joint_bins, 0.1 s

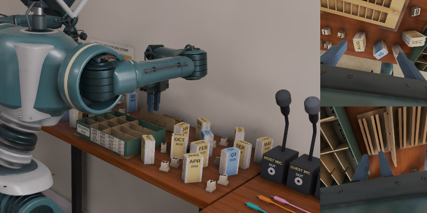R joints 94 15 -97 83 -86 85 -23, 489 -23 894, 0 0 -100, 100 0 0, 22. L joints 113 74 -100 116 -79 98 -138, 379 339 983, -1 0 -100, 0 -100 0, 110. Torso joints 336. Base. Camera -620 -1021 1377, 72 63 -30, 67 -74 5

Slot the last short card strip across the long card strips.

126 123 128 112 128 128 118 51 128 128 128 128 128 128 128 255 128 128 128 128
